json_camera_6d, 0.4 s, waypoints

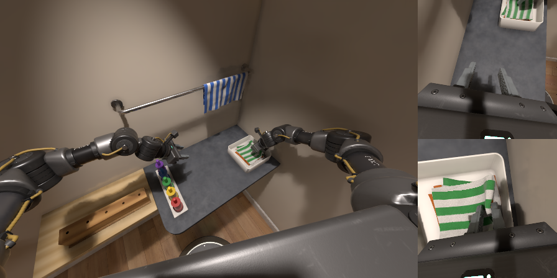R 305 58 926, -8 27 96, 81 -54 22, 18. L -125 66 694, 47 15 87, 53 74 -41, 49. Base. Head -11 49. Camera 772, 0 -66 -75
{"right": {"position": [0.305, 0.058, 0.926], "rotation": [-0.579, -0.795, 0.178, 0.811, -0.542, 0.219], "gripper": 0.018}, "left": {"position": [-0.125, 0.066, 0.694], "rotation": [0.708, -0.653, -0.270, 0.527, 0.743, -0.413], "gripper": 0.049}, "base": [0.000, 0.000, 0.000], "head": [-0.199, 0.851]}

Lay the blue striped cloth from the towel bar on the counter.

{"right": {"position": [0.308, 0.041, 0.911], "rotation": [-0.579, -0.795, 0.178, 0.811, -0.542, 0.218], "gripper": 0.021}, "left": {"position": [-0.125, 0.066, 0.694], "rotation": [0.709, -0.651, -0.272, 0.526, 0.744, -0.412], "gripper": 0.049}, "base": [0.000, 0.000, 0.000], "head": [-0.199, 0.851]}
